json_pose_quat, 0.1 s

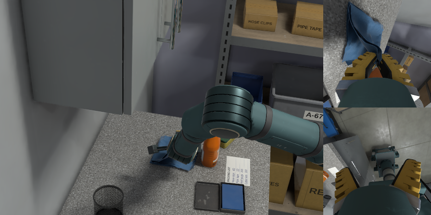R 459 75 248, 0 0 -100, 0 -100 0, 87. L 230 639 84, 78 20 -59, 56 18 81, 1. Camera -905 384 1058, 78 22 -59, 31 -95 5
{"right": {"position": [0.459, 0.075, 0.248], "rotation": [0.000, 1.000, 0.000, 0.000], "gripper": 0.087}, "left": {"position": [0.230, 0.639, 0.084], "rotation": [0.284, 0.534, 0.713, 0.354], "gripper": 0.001}}

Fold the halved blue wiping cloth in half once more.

{"left": {"position": [0.227, 0.632, 0.077], "rotation": [0.282, 0.524, 0.724, 0.350]}}
